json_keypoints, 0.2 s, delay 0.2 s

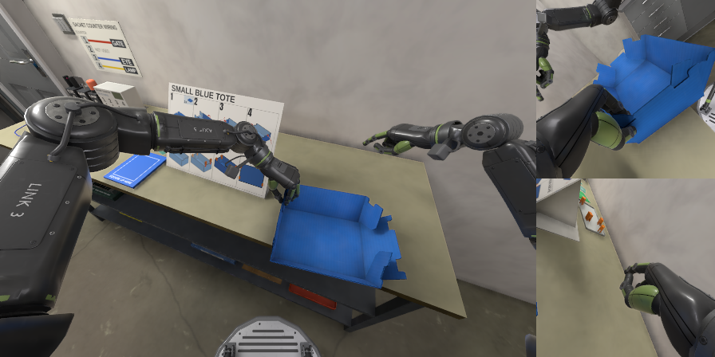R 549 -352 157, 25 7 -97, 83 50 25, 0, tips 33 78 94, 29 110 122, 5 40 64, -10 38 59, -22 37 55. L 442 -56 74, -7 -15 -99, 36 92 -17, 0, tips 16 -31 123, 20 -46 124, 5 -45 124, -12 -44 121, -27 -48 109. Base. Head 0 46. Camera 104 -2 519, 70 0 -72, 0 -100 0
{"right": {"points": [518.4, -360.1, 273.3, 540.3, -356.6, 154.9, 556.9, -346.6, 160.0], "thumb": [32.7, 78.2, 94.2], "index": [29.0, 110.1, 121.8], "middle": [5.1, 40.2, 63.6], "ring": [-9.6, 37.6, 58.7], "little": [-22.0, 37.0, 54.5]}, "left": {"points": [451.3, -38.4, 192.7, 446.0, -47.1, 72.7, 438.7, -65.5, 76.0], "thumb": [16.4, -30.8, 123.3], "index": [20.5, -46.3, 124.1], "middle": [4.8, -45.0, 124.2], "ring": [-12.3, -44.2, 120.6], "little": [-27.1, -47.9, 108.5]}, "base": [0.0, 0.0, 0.000], "head": [-0.001, 0.800]}

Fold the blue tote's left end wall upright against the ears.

{"right": {"points": [518.7, -360.1, 273.1, 540.6, -356.7, 154.8, 557.2, -346.6, 159.8], "thumb": [32.4, 78.5, 94.4], "middle": [5.2, 40.9, 64.0], "ring": [-9.6, 37.7, 59.4], "little": [-22.0, 37.3, 53.9]}, "left": {"points": [426.2, -81.5, 192.4, 419.9, -90.4, 72.5, 411.6, -108.3, 75.9], "thumb": [14.4, -57.8, 112.3], "index": [18.5, -24.3, 111.1], "middle": [5.0, -37.1, 119.3], "ring": [-11.5, -42.7, 119.3], "little": [-26.9, -47.8, 108.5]}, "base": [20.2, 17.8, 0.055]}
